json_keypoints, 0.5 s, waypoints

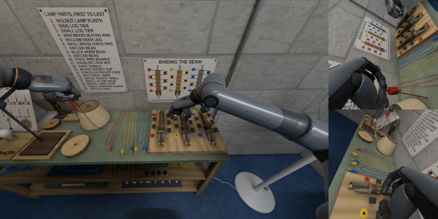R 508 -70 912, 0 -1 -100, 42 91 0, 4, tips 18 32 107, 25 61 109, 6 44 75, -13 40 67. L 518 388 1021, 40 13 -90, -51 86 -10, 0, tips 17 -38 108, 24 -51 109, 6 -44 69, -13 -41 62. Base. Head 0 40. Camera 135 0 1286, 77 0 -64, 0 -100 0
{"right": {"points": [507.5, -68.9, 1032.0, 502.8, -80.6, 912.0, 513.0, -58.8, 911.9], "thumb": [17.6, 31.7, 107.4], "index": [25.2, 60.8, 108.6], "middle": [5.6, 43.7, 74.8], "ring": [-13.1, 40.1, 66.9]}, "left": {"points": [469.5, 372.2, 1130.0, 512.9, 396.9, 1020.4, 523.1, 379.8, 1022.4], "thumb": [17.2, -38.2, 108.0], "index": [24.2, -50.8, 109.4], "middle": [5.6, -43.8, 68.8], "ring": [-13.2, -40.5, 61.6]}, "base": [0.0, 0.0, 0.000], "head": [-0.002, 0.697]}

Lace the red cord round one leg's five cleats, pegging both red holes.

{"right": {"points": [494.2, 38.8, 1013.1, 491.8, 26.2, 893.2, 500.9, 48.8, 893.1], "thumb": [17.5, 31.6, 107.4], "index": [25.1, 60.9, 108.6], "middle": [5.6, 44.3, 74.9], "ring": [-13.1, 40.1, 67.6]}, "left": {"points": [482.3, 384.6, 1232.3, 540.5, 419.6, 1132.9, 552.6, 404.1, 1136.5], "thumb": [18.2, -40.5, 107.1], "index": [24.2, -47.8, 107.6], "middle": [5.6, -43.8, 68.7], "ring": [-13.2, -40.6, 61.5]}}
